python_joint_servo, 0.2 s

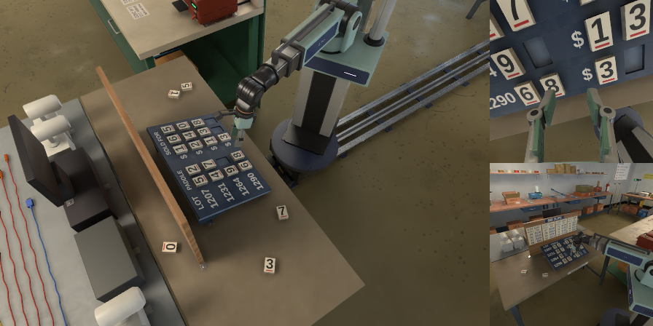R joints 14 90 43 43 -6 -76 35, 631 -162 105, 22 -15 -96, -73 -68 -6, 46. Torso joints 682. Base. Camera 1271 192 1100, -47 -23 -85, -44 90 0
arm.servo_j([0.237, 1.576, 0.043, 0.043, -0.096, -1.322, 0.611])
arm.gripper.move(0.046)
torso.move(0.682)
base.move(0.000, 0.000, 0.000)

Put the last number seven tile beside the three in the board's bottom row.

arm.servo_j([0.135, 1.591, 0.061, 0.061, -0.088, -1.400, 1.041])
